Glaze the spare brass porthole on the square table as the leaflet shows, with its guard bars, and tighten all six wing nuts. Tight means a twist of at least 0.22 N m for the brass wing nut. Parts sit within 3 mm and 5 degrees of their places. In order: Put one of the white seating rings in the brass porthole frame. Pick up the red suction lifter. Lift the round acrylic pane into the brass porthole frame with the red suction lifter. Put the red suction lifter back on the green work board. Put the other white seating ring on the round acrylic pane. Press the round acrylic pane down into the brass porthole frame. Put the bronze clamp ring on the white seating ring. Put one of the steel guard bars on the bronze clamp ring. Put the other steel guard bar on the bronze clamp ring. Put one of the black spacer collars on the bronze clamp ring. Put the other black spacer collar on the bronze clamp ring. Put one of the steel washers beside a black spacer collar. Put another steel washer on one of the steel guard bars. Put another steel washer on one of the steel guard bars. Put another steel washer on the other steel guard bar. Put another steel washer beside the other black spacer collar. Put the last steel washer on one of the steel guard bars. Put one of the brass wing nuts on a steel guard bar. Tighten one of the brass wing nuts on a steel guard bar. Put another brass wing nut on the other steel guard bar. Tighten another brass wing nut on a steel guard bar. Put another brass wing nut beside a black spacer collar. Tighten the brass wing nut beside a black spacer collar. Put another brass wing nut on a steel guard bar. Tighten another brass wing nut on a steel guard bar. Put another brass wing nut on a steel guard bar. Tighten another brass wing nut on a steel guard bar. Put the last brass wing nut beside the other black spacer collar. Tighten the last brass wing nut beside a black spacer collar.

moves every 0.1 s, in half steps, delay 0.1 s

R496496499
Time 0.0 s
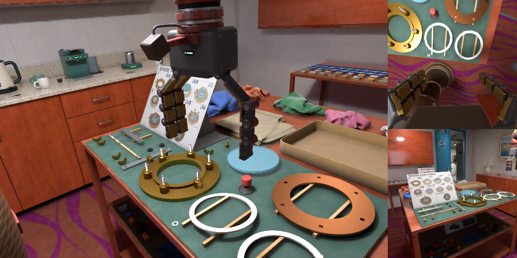C524 R505553344500600500573500432132e436405328

B502501499
R497496501 B508503495
B515506491
B522510486
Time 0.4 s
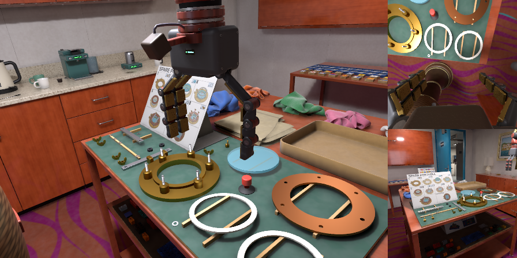C524 R506553345500600500572500431132e438406331

B528512483
B533514480
B537515478
B538515477
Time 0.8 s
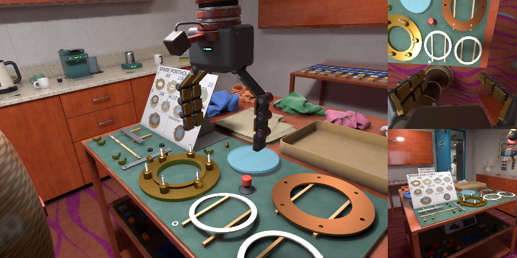C524 R513553353500600500568500427132e444406341

B537515477
B535515479
B532513481
B527511484
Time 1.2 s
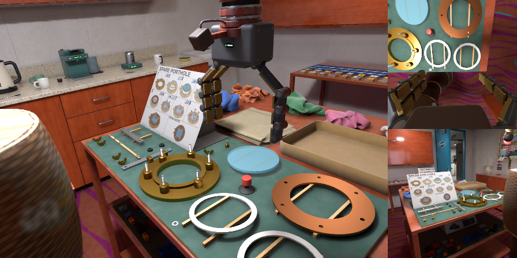C524 R522553359499600500564500423132e452405352

B520508488
B512505493
hold
hold
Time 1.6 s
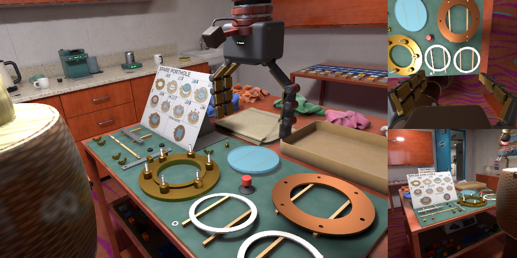C524 R525553361499600500562500421132e454405356

hold
hold
hold
hold
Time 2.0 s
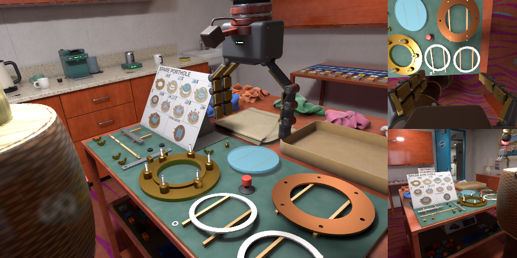C524 R525553361499600500562500421132e455405356

R496504499e504510501
R494516497e504524501
R494532499e504538501
R498542502e508548503
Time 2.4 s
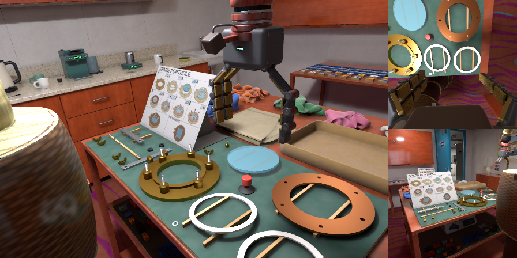C524 R525557361500600500562500421132e455410356

R498550502e512552502
R498546502e510548502
R496540499e506544501
R496534499e504542501
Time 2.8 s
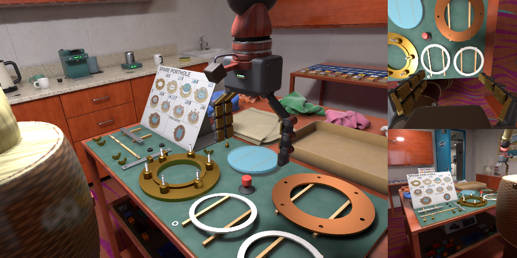C524 R525568361499600500562500421132e456419356

R496536499e504542501
R496536499e506544503
R498536502e506544503
R498536502e506544503
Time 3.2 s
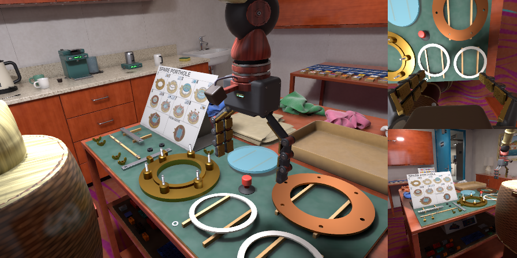C524 R525576361499600500562500421132e456428356

R498536500e504542501
R496536499e504542501
R496534499e504542503
R496526501e500538502
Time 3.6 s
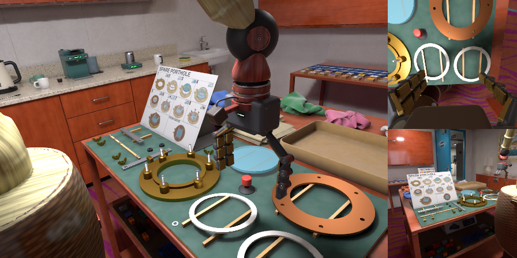C524 R525585361499600500562500421132e456437356

R498514502e498528502
hold
hold
hold
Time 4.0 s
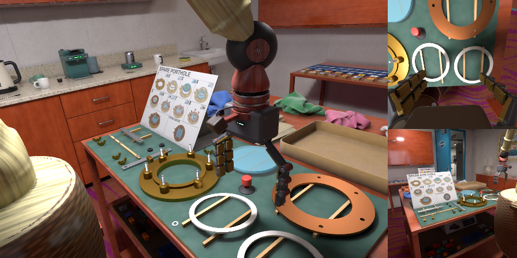C524 R525587361500600500562500421132e455440356

hold
hold
E507496
E527486
E551472
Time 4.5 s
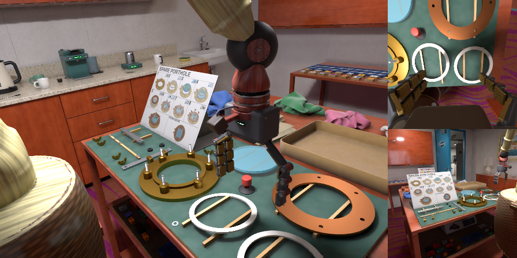C524 R525587361499600500562500421132e455440356

E565465
E558468
hold
hold
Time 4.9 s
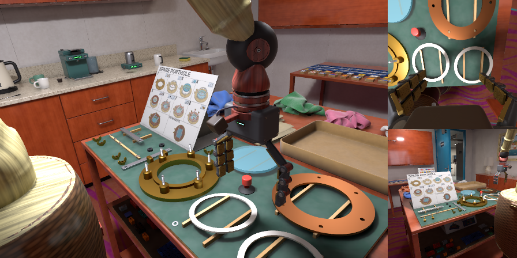C524 R525587361499600500562500421132e455440356

hold
hold
hold
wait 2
R495492502500504500500
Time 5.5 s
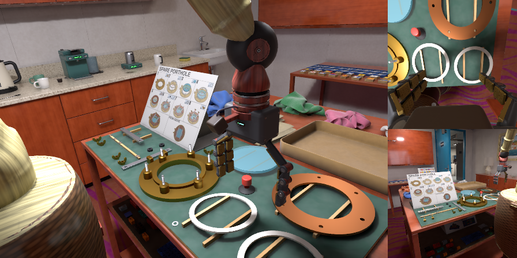C524 R525587361499600500562500421132e455440356

R490486502500508500460
R481482506499516497460
R472482510500526496460
R461488514500538496500
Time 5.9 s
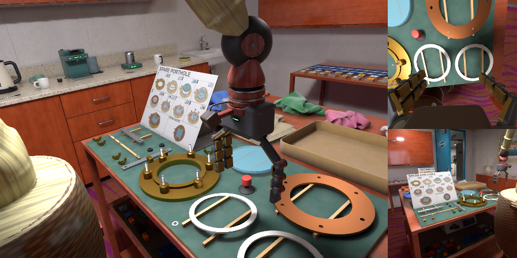C524 R522585362501600500551499414129e450437356

R455492517499546497460
R450500519497552496460
R447508520497556496460
R447516520497556496460
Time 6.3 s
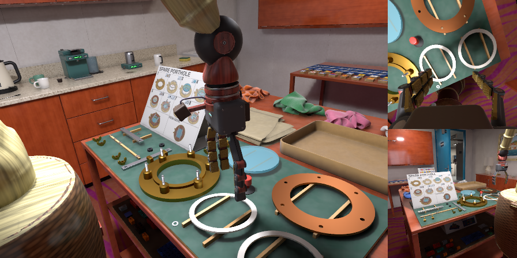C524 R512585366504600497515497401097e443435359

R449520516497556496460
R454528515497558496460
R458534512496558498460
R464540509496556498460
